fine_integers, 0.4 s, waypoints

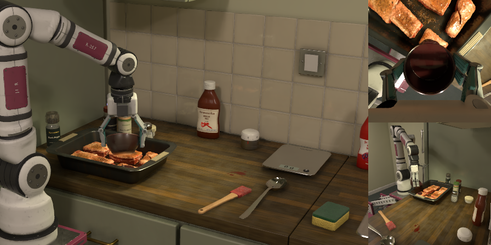R 601 -129 122, 4 3 -100, 57 -82 0, 98. Camera -805 -1067 754, 84 44 -32, 47 -88 1
60059,-12885,12210,-29771,-9373,-821,9834

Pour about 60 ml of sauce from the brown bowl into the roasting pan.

60227,-7727,12317,-29812,-9398,-611,8396
